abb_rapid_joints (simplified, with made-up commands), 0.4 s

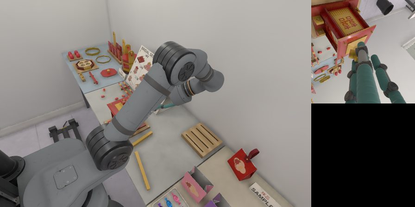R joints -2 2 39 92 0 109 -3, 466 172 989, -53 57 -62, -72 -69 -1, 31. Torso joints 721. Base. Camera 165 -252 1505, 45 56 -70, 80 -59 5
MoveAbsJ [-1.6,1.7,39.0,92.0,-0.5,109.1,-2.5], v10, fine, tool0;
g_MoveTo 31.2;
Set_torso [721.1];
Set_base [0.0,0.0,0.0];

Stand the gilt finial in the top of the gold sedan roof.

MoveAbsJ [-2.8,1.2,46.1,92.1,3.4,116.8,0.7], v150, fine, tool0;
g_MoveTo 25.3;
Set_base [-0.1,0.1,0.0];
